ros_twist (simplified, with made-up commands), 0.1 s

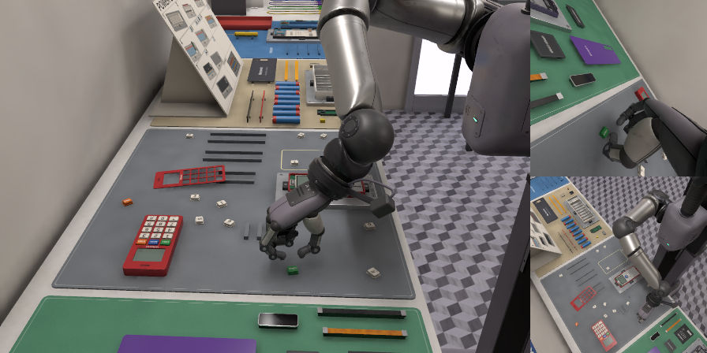R 414 216 22, 0 0 -100, 98 22 0, 7, tips 15 25 91, 15 53 92, 6 36 62, -8 34 56. Base. Camera 417 764 473, 5 -86 -50, -100 -6 -1

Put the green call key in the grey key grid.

twist: {linear: {x: -0.008, y: 0.011, z: -0.069}, angular: {x: 0.00, y: 0.00, z: -0.17}}
gripper: {position: 0.008}
thumb: {thumb_x: 0.000, thumb_y: 0.000, thumb_z: 0.000}
index: {index_x: 0.000, index_y: 0.000, index_z: 0.000}
middle: {middle_x: 0.000, middle_y: 0.000, middle_z: 0.000}
ring: {ring_x: 0.000, ring_y: 0.000, ring_z: 0.000}
cmd_vel: {linear: {x: 0.000, y: 0.000}, angular: {z: 0.00}}
